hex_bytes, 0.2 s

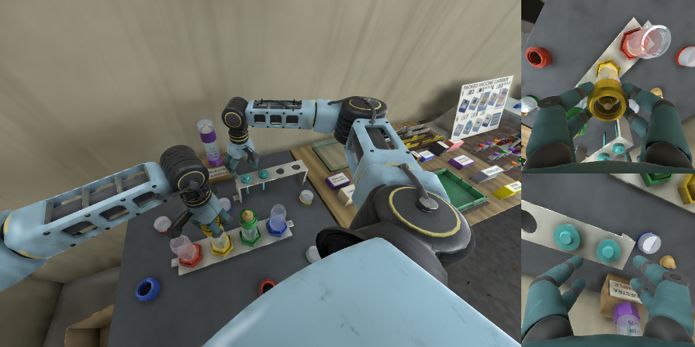R -66 473 437, 0 100 0, -78 0 -63, 67, tips 19 -42 131, 19 41 131, -19 41 131, -19 -42 131. L -134 448 205, 0 100 0, -88 0 48, 34, tips 19 25 130, 19 -26 131, -19 -26 131, -19 26 131. Base. Camera 630, 0 76 65, 100 0 0

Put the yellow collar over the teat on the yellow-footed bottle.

80080080080080080065D800800800800800800800800800800800800805801883800800800D2C800800800800800800800800800800800800800800800
